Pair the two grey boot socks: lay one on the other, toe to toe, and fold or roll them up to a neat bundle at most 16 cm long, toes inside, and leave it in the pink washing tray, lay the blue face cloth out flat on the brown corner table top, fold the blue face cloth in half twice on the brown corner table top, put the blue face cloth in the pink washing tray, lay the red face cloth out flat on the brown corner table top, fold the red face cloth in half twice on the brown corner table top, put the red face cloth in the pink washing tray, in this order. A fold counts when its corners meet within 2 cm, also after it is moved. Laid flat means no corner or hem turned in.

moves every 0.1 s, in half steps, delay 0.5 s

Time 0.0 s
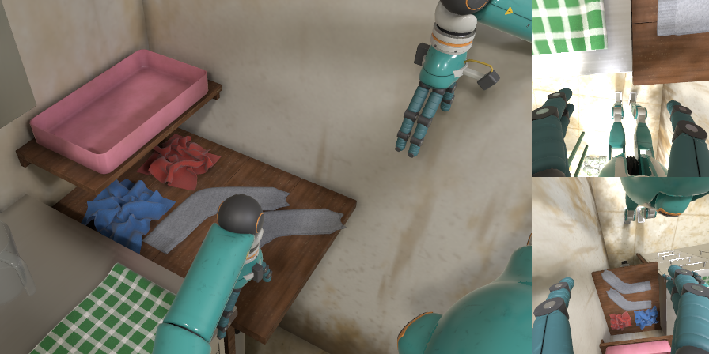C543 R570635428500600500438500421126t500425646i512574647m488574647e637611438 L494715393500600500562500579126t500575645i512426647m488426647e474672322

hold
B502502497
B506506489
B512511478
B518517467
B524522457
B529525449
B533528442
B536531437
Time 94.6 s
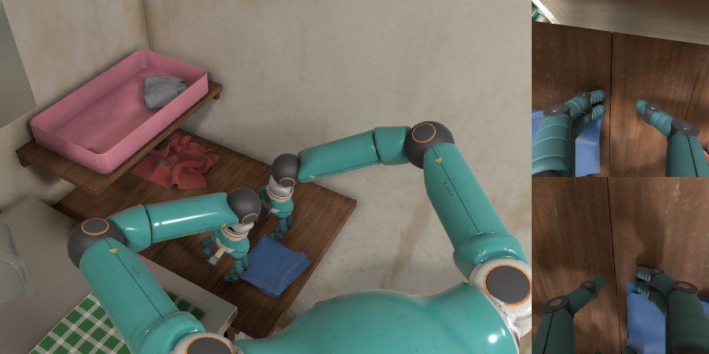C543 R506751475481596519582526450042t500470646i512529647m488528647e582663447 L479751441476597509417474550041t500530645i512471647m488472647e431679396

Rm500506501 L500456496500510500500t500488500i500512500m500512500
L505472493502530499500t500498499i500502499m500502499
L507490492502544499500t500493497i500506498m500506498
L509498491502548499500t500499500i500501500m500501500
Rm500505500 L509500491502550499500t500492498i500506499m500506499
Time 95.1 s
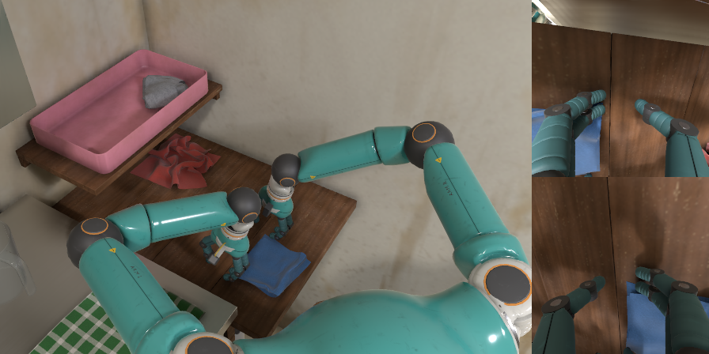C543 R506751475481596519582526450042t500470646i512529647m488529647e582663447 L479748440475597509417474550031t500525646i512477647m488476647e431677396

L510502493502550499500t500489496i500509497m500509497
L510502493502550499500t500485494i500512496m500512496
L510502493502550499500t500504502i500498501m500498501e484490483
L508500494502548499500i500494503m500495503
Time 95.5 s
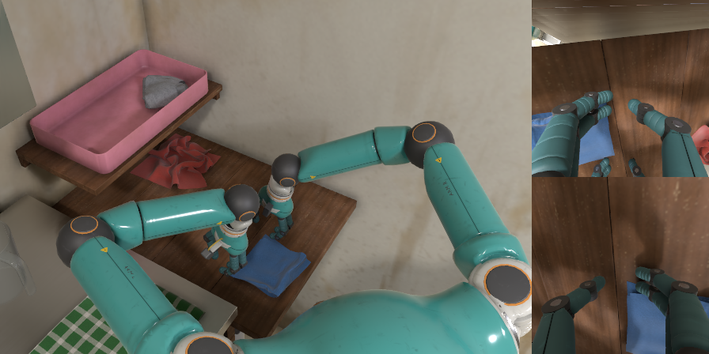C543 R506751475481596519582526450042t500470646i512529647m488529647e582662447 L480744439479597516432474568018t500518644i512483646m488482646e428675394

L508500494502548499500t500511505
Rm500504501 L510502493501550497500
L510502493501550497500
L508500494502550499500
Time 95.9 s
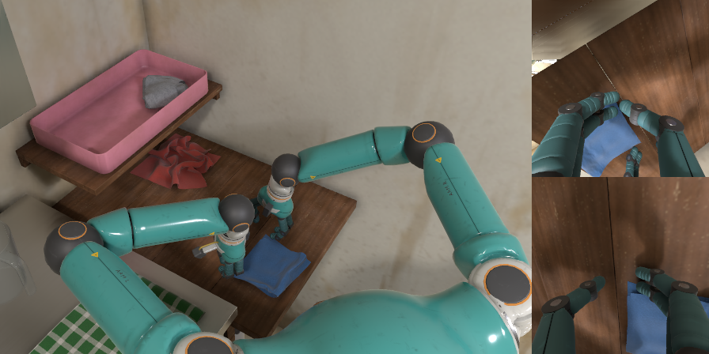C543 R506751475481596519582526450042t500470646i512529647m488530646e582663447 L483744437488596524462473589000t500506640i512492643m488491643e425674390

Rm500503502 L508502494502550499500
L508502494502548499500e490490485
L508502494502548499500
L509500495502544499500
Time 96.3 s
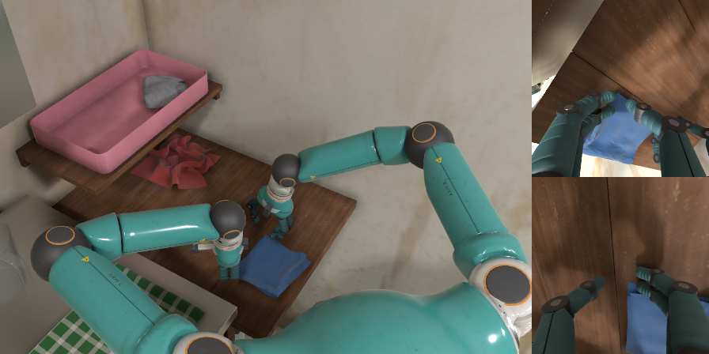C543 R506751475481596519582526450042t500470646i512529647m488530646e582663447 L485744435500596528502472596014t500517645i512485646m488485646e420673385

L506502494502538499500
Rm500503501 L505500497502532499500
L505500497500524500500
L504500498500516500500
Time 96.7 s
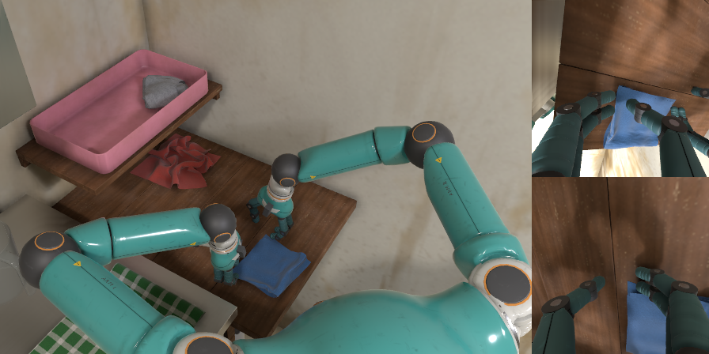C543 R506751475481596519582526450042t500470646i512529647m488530647e582662447 L487744434510596528533471590014t500517645i512485646m488485646e418672382

hold
Rm500503500 L498500501500502500500
hold
hold
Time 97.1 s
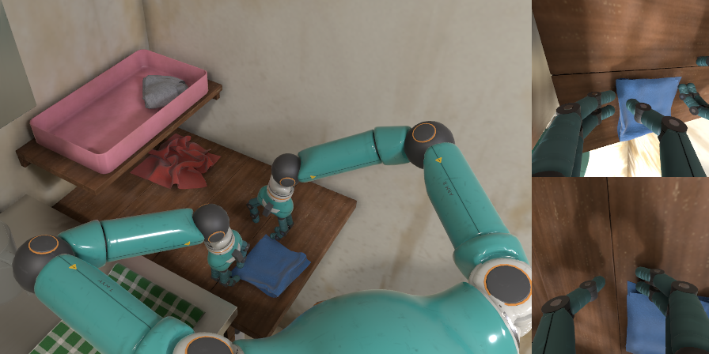C543 R506751475482596519582526450042t500470646i512529647m488529647e582662447 L489744433518595525556469577014t500517645i512485646m488485646e416671380

L499510503
Rm500502501 L497520504
L496524505499500498500
L496526505
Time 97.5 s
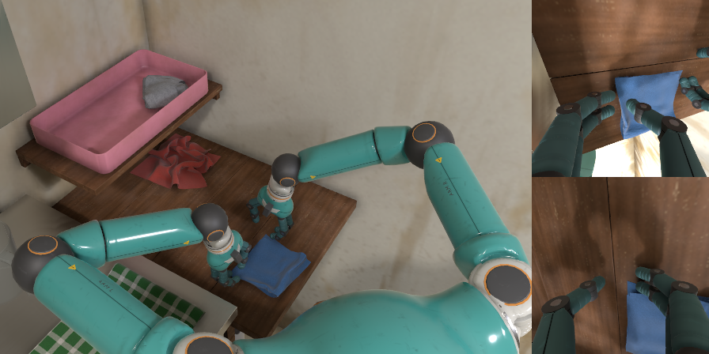C543 R506751475482596519582526450042t500470646i512529647m488529647e582662447 L489744433519595524560469574014t500517645i512485646m488485646e416671379

L497524504
L500518504
L501510506
L504504507
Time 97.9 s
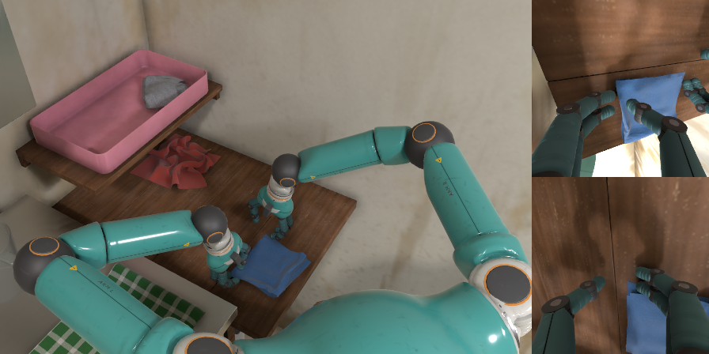C543 R506751475482596519582526450042t500470646i512529647m488529646e582663447 L489747433519595524560469574014t500517645i512485646m488485646e416673380

L505502509
L505500509
L504500507
L504500507
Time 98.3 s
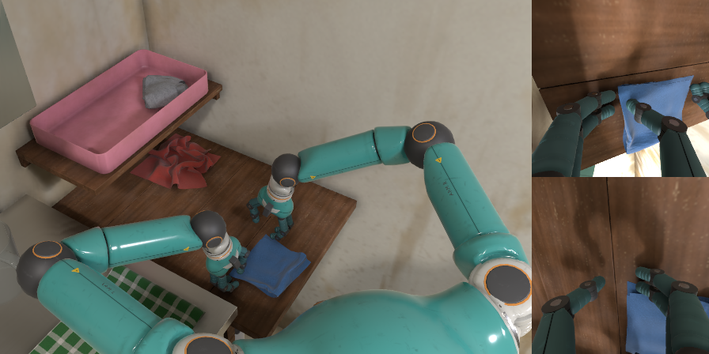C543 R506751475482596519582526450042t500470646i512529647m488529647e582662447 L488752434520595524560469574014t500517645i512485646m488485646e416676380

L505500509
Rm500502501 L505500509
L505500509500502500500e506494508
L505500509
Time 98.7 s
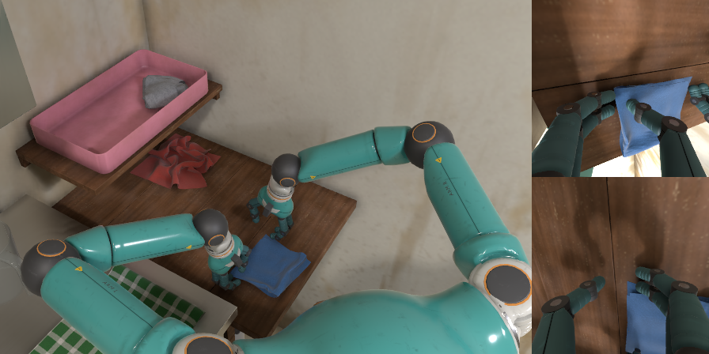C543 R506751475482596519582526450042t500470646i512529647m488529647e582662447 L489752436520595524560469574014t500517645i512485646m488485646e418676382

L505500509
L502500508
hold
L501500502
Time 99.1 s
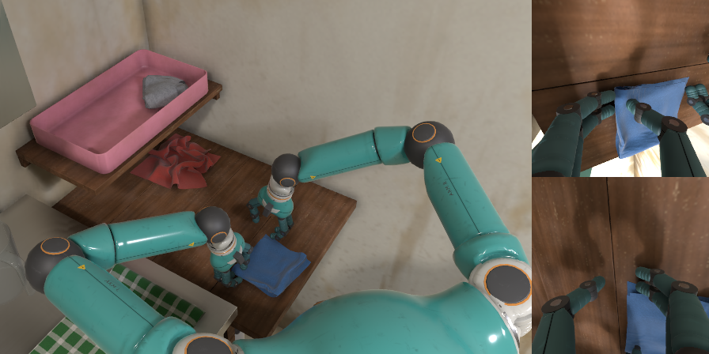C543 R506751475482596519582526450042t500470646i512529647m488529647e582662447 L490752438520595524560469574014t500517645i512485647m488485646e418677383

hold
hold
L500502500497498504500
L501502502494498506500
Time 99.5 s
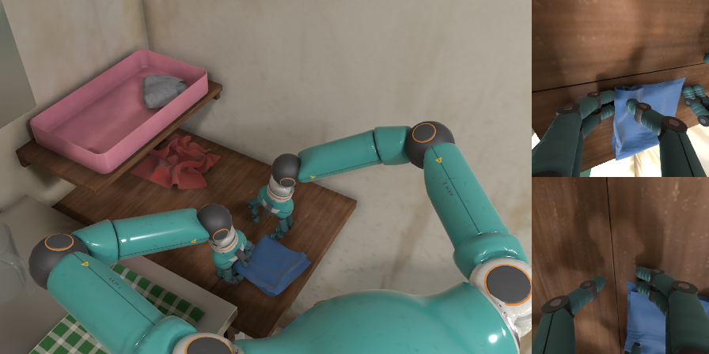C543 R506751475482596519582526450042t500470646i512529647m488529647e582662447 L491752439520595523560469574014t500517645i512485647m488485646e420676384

L503502501489500508500
L501502502486500512500
L502502504486500512500
L502502504490500510500
Rm500502500 L501502502494500506500
hold
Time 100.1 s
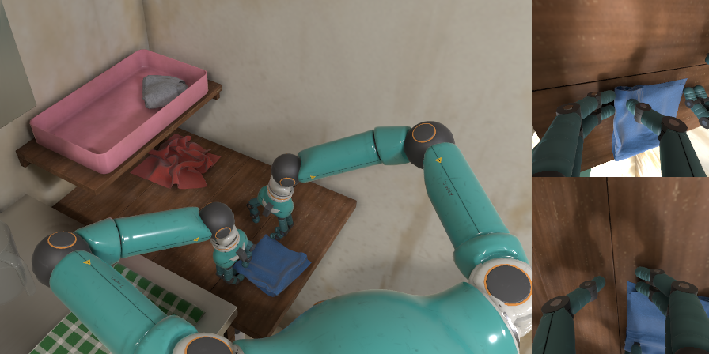C543 R506751475482596519582526450042t500470646i512529647m488529647e582662447 L491752440518596522560472575014t500517645i512485647m488485646e421676386

hold
hold
L500500504498498501500t500509500i500491500m500490500
Rm500501501 L504500507495498503500t500520500i500483500m500479500
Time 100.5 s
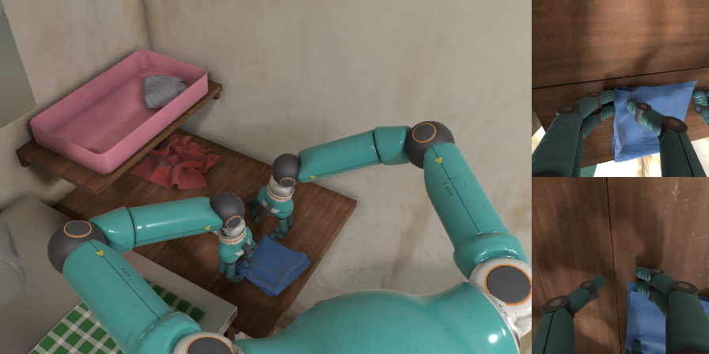C543 R506751475482596519582526450042t500470646i512529647m488529647e582662447 L491752440510599512562484577015t500517645i512485647m488485646e426675391

L504500507495498503500t500529499i500476500m500473500
L506500506496498502500t500521500i500479500
L503500505497496504500t500511500i500484500m500485500
L503502505i500488499m500490499
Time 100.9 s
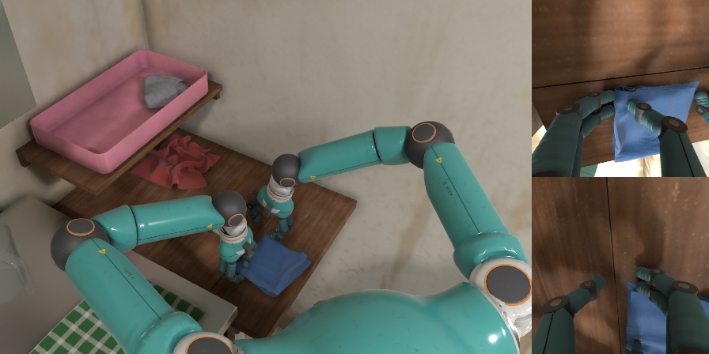C543 R506751475482596519582526450042t500470646i512529647m488529646e582662447 L491752440509599511562486577015t500517645i512485647m488485646e426675392

L504502507498498501500i500491499m500493499
L504502507498498501500m500495500
L504500507498496501500i500496500m500498500
L503500505498496501500i500499501m500502501
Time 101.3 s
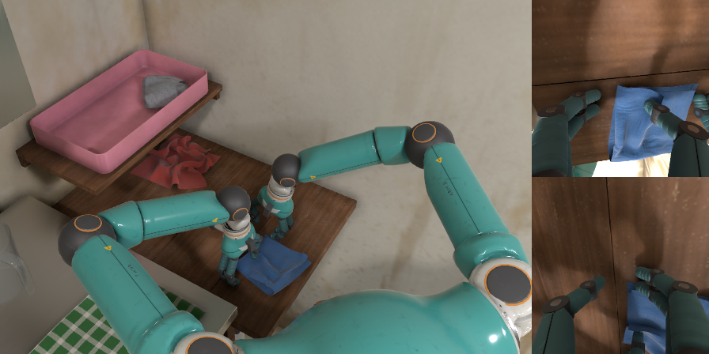C543 R506751475482596519582526450042t500470646i512529647m488529647e582662447 L492752441506600508561490579067t500544646i512461647m488459647e430675395

L504500507498498501500t500499500i500503501m500504501
L504500507498498501500i500505501
Rm500502501 L504500507i500505500m500503500
L501500506500496500500i500503500
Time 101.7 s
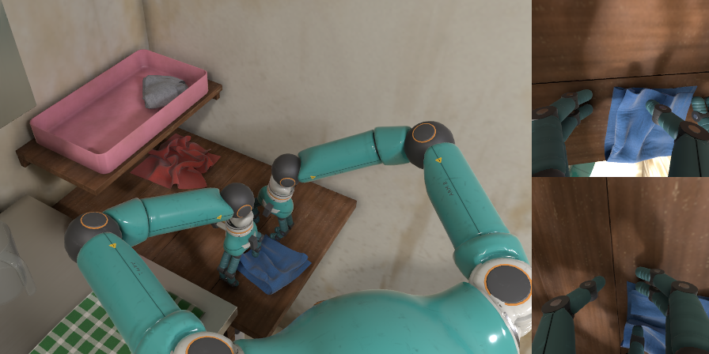C543 R506751475482596519582526450042t500470646i512529647m488529647e582662447 L493752443505600506559492580075t500545646i512452646m488452646e431675396

L503500505498496501500
L504500507
L504502507500498500500
L503502505500496500500
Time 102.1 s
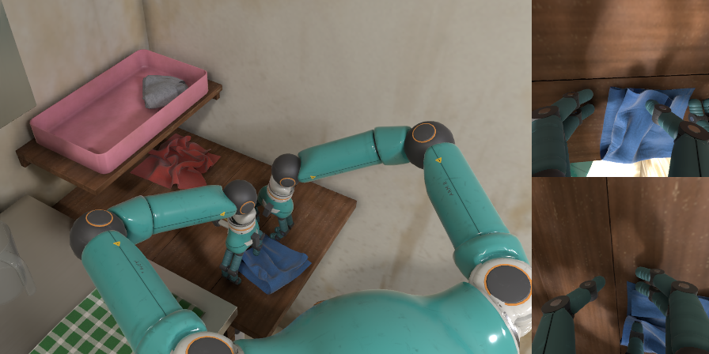C543 R506751475482596519582526450042t500470646i512529647m488529647e582662447 L494752444504600505558494581071t500544646i512456647m488456647e433675397

L502500504
L500500504
hold
Rm500502500
